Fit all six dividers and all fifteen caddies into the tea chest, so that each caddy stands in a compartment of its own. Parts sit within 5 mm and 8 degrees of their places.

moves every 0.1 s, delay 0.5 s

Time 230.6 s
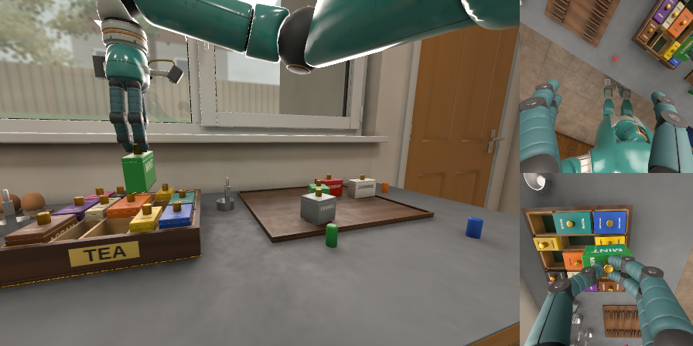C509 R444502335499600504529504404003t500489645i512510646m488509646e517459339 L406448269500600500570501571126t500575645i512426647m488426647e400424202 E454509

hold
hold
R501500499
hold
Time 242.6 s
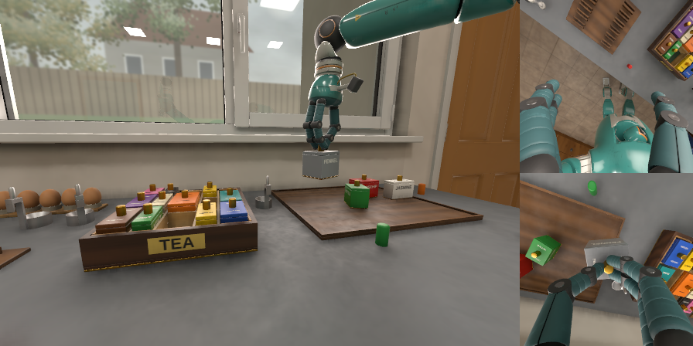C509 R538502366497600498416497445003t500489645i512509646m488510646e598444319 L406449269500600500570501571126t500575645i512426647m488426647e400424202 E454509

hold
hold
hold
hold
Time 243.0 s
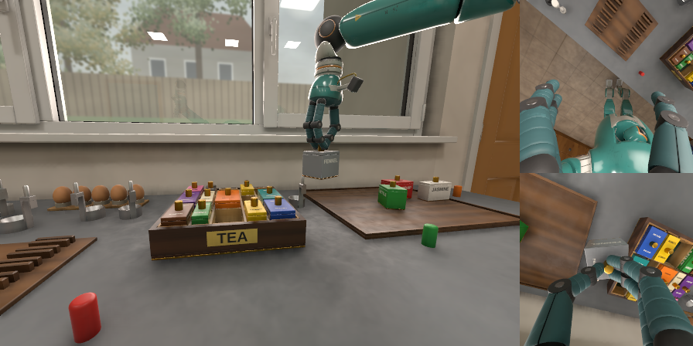C509 R538502366497600498416497445003t500489645i512509646m488510646e598444319 L406449269500600500570500571126t500575645i512426647m488426647e401424202 E454509

hold
hold
hold
R490500504500497500500
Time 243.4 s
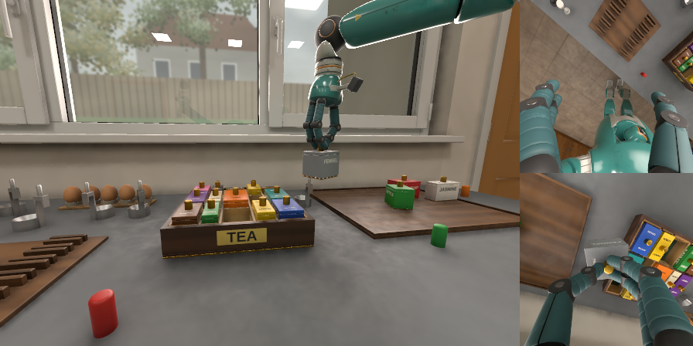C509 R538502367497600498416497445003t500489645i512509646m488510646e597444319 L406448269500600500570501571126t500575645i512426647m488426647e400424202 E454509

R479499508500494500500
R473499511501489499500
R472499511502485498500
R472499511502482499500
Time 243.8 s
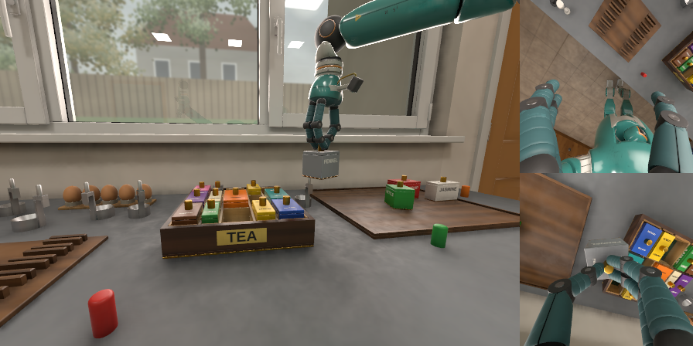C509 R538502366497600498416497445003t500489645i512509646m488510646e598444319 L406449269500600500570501571126t500575645i512426647m488426647e400424202 E454509

R472499511502481499500
R472500511502482499500
R471500511501482499500
R472499511502482499500
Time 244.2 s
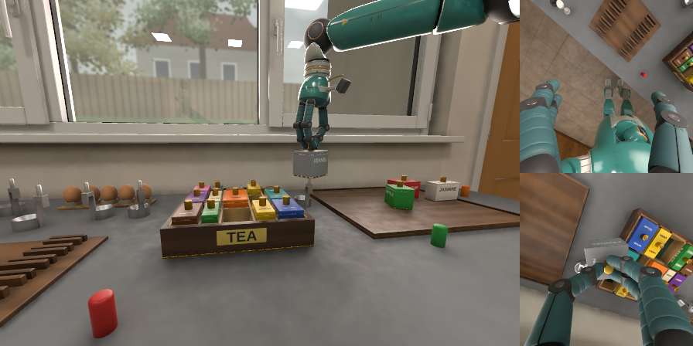C509 R530502370498600499423498436003t500489645i512509646m488510646e590449328 L406449269500600500570501571126t500575645i512426647m488426647e400424202 E454509

R472499511502482499500
R472499511502482499500
R472500511502482499500
R472499511502482500500
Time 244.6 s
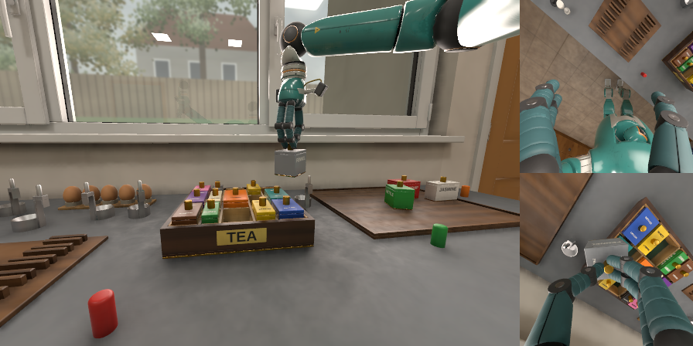C509 R519502374500600500441500420003t500489645i512509646m488510646e582454334 L406449269500600500570501571126t500575645i512426647m488426647e400424202 E454509

R472499510502482500500e473501506
R473499510503482500500
R472499511503482500500
R471503512502483500500
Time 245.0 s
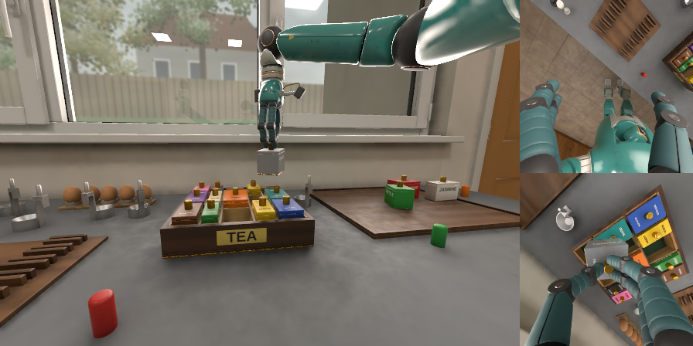C509 R507502379501600502464502407003t500489645i512509646m488510646e570459340 L406449269500600500570501571126t500575645i512426647m488426647e400424202 E454509

R472505511502485500500
R479511508502490500500
R488515505
R495511502
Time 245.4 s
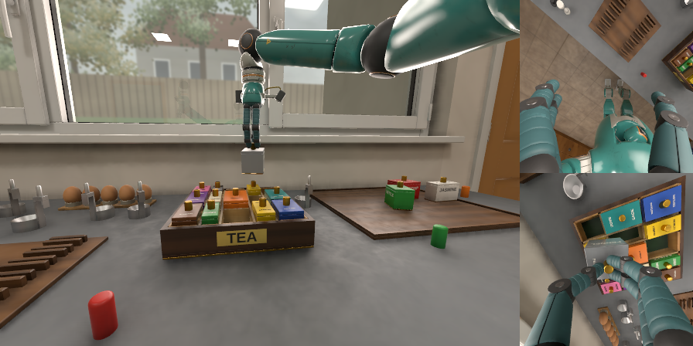C509 R495502384500600505491505401003t500489645i512509646m488510646e558460343 L406449269500600500570501571126t500575645i512426647m488426647e400424202 E454509

R499504501500500501500
R500501500
hold
hold
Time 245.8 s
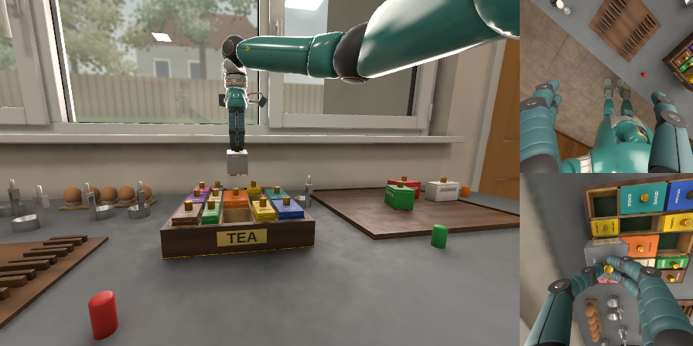C509 R484505388499600508512508401003t500489645i512509646m488510646e546463344 L406449269500600500570501571126t500575645i512426647m488426647e400425202 E454509

hold
hold
hold
hold
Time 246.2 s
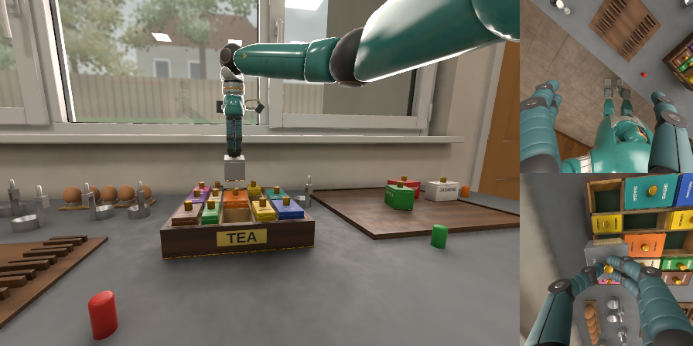C509 R483508389499600508513508401003t500489645i512509646m488510646e545464344 L406449269500600500570501571126t500575645i512426647m488426647e400425202 E454509

R501499500
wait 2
R500499500
hold
R500500500
R500506500500501500500
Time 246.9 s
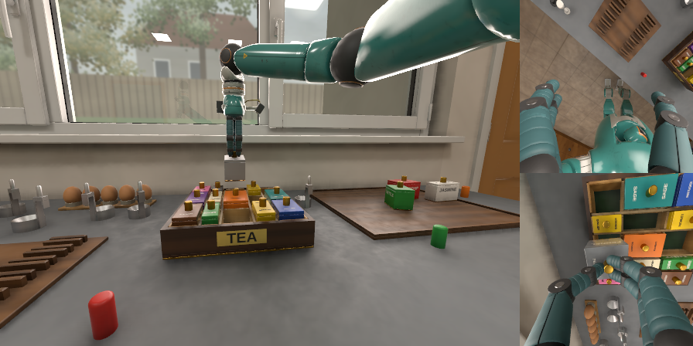C509 R483508389499600508513508401003t500489645i512509646m488510646e545464344 L406449269500600500570501571126t500575645i512426647m488426647e400425202 E454509

R500512500499501499500
R500515501499501499500
R500516501499501500500
R500515500
R500512499
R500511500
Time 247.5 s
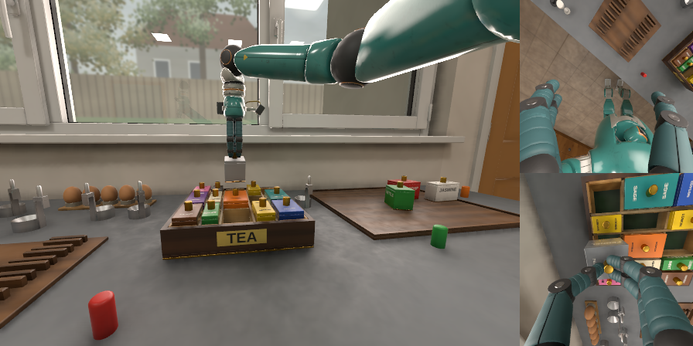C509 R483510389499600508512508401003t500489645i512509646m488510646e546464345 L406449269500600500570501571126t500575645i512426647m488426647e400425202 E454509

R500510500500501500500
R500508499499501500500
R500505499497500499500
R499505502495500499500
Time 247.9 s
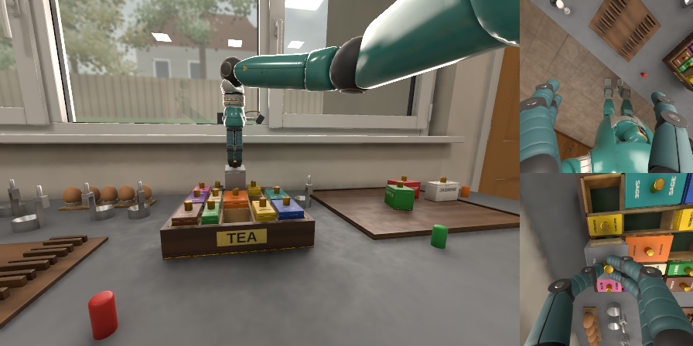C509 R483516389499600506511506401003t500489645i512509646m488510646e545467345 L406449269500600500570501571126t500575645i512426647m488426647e400425202 E454509

R499508505493500499500
R499514506494500499500
R499518505495500500500
R500518502
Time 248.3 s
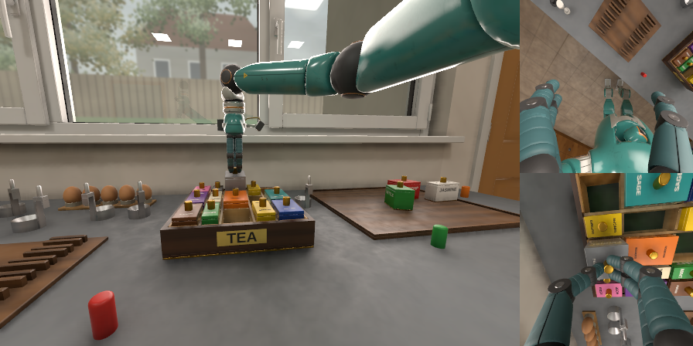C509 R483520389500600505510505401003t500489645i512509646m488510646e546469345 L406449269500600500570501571126t500575645i512426647m488426647e400425202 E454509

R501516501
R500509500t500506497i500496498m500496498
Rt500498499i500503499m500502499
Rt500493500i500508500m500506500
